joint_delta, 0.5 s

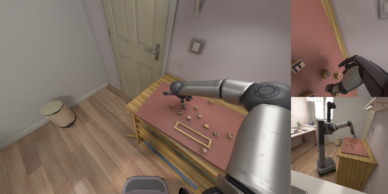R joints 122 33 36 95 77 76 -89, 536 -260 922, -24 -28 -93, 76 -65 0, 39, tips 13 4 104, 13 74 105, 5 37 62, -8 34 55. Torso joints 760. Base. Head 0 48. Camera 130 -2 1431, 67 0 -74, 0 -100 0

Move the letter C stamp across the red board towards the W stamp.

R556647489614396376613499t500500500i500500500m500500500r500500500 B500500500
